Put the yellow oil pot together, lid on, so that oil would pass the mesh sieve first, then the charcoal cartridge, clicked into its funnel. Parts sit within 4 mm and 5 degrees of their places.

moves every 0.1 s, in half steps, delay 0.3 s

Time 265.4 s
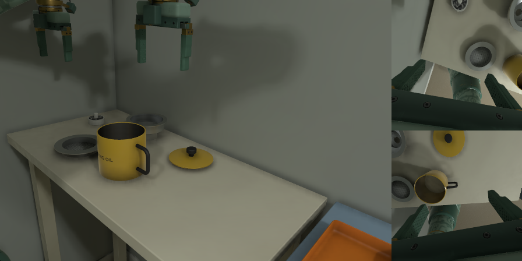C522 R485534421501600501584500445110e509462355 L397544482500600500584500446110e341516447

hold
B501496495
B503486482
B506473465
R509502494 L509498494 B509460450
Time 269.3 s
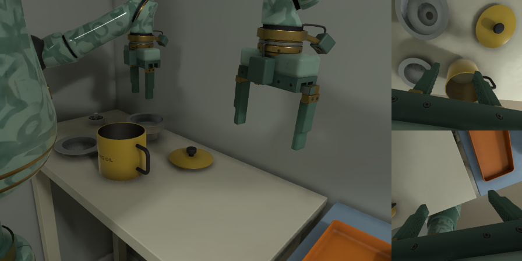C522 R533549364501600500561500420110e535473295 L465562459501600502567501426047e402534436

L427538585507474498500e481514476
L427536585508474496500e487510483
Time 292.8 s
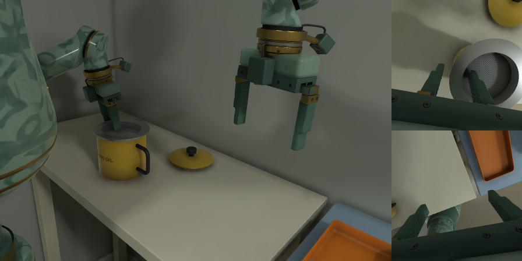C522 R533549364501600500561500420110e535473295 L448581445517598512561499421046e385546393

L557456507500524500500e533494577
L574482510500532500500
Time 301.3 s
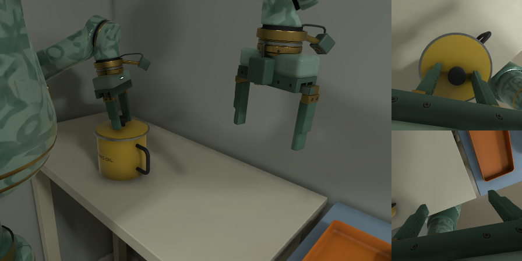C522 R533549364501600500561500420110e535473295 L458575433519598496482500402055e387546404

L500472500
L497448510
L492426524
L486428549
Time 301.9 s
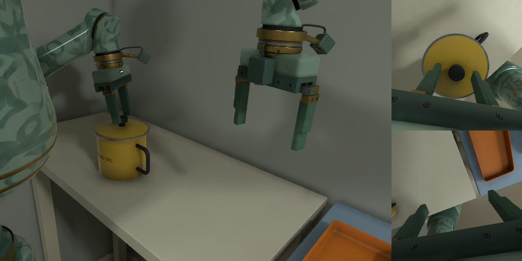C522 R533549364501600500561500420110e535473295 L458569433519598497482500402055e387545409

L487478555
L493488530
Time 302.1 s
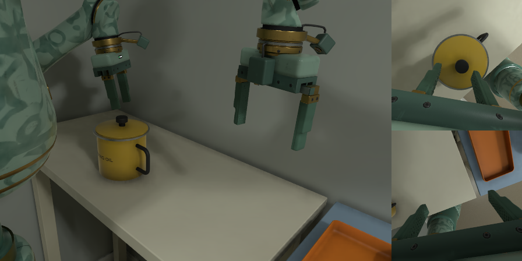C522 R533549364501600500561500420110e535473295 L456561438519598497482501402055e387543420

hold
hold
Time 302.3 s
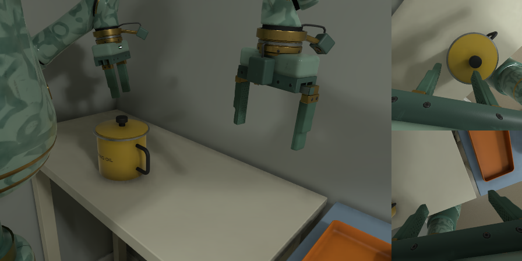C522 R533549364501600500561500420110e535473294 L455557446519598496482500402055e386541427

hold
hold
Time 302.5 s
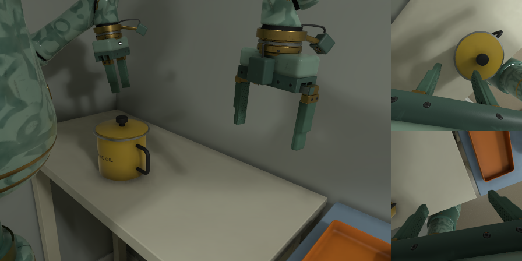C522 R533549364501600500561500420110e535473294 L454556449519598496482500402055e386540429

hold
hold
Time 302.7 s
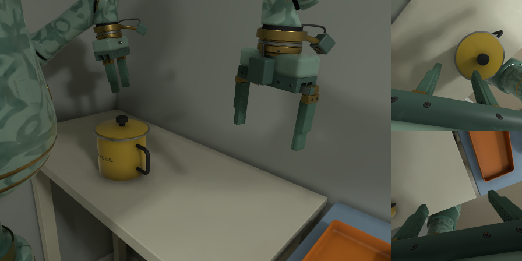C522 R533549364501600500561500420110e535473294 L454556450519598496482500402055e386540429

hold
hold
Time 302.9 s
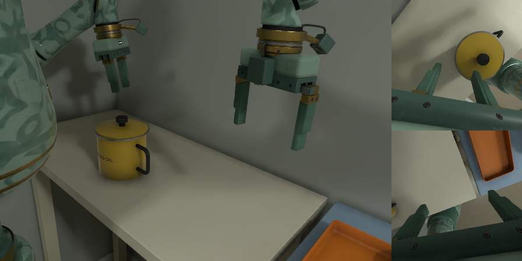C522 R533549364501600500561500420110e535473295 L454556450519598496482500402055e386540429

hold
hold
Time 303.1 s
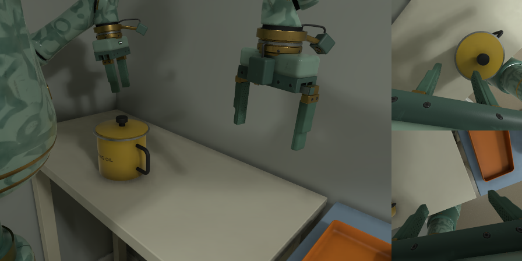C522 R533549364501600500561500420110e535473295 L454556450519598496482500402055e386540429

hold
hold
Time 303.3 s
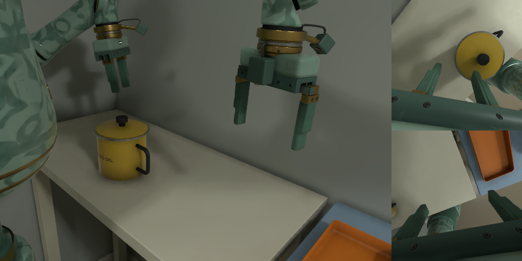C522 R533549364501600500561500420110e535473295 L454556450519598496482500402055e386540429

done
